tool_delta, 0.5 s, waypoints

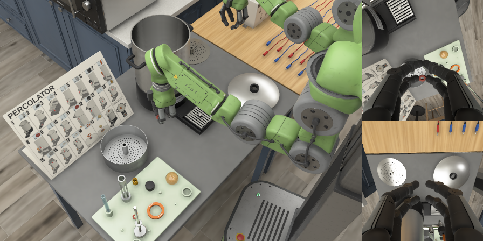R 217 986 1216, 0 100 1, 75 0 -67, 12, tips 19 -14 146, 18 14 147, -18 14 147, -18 -14 146. L -50 1001 757, 0 100 0, 36 0 -93, 0, tips 19 7 146, 18 -7 146, -18 -14 146, -18 14 146. Base. Camera 1256, 1 81 59, 100 -1 0

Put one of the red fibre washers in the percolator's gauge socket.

R500500500500500500500t500500500i500500500m500500500 L576403486500500580500t500498499i500503499m500504499r500496499 B500500500
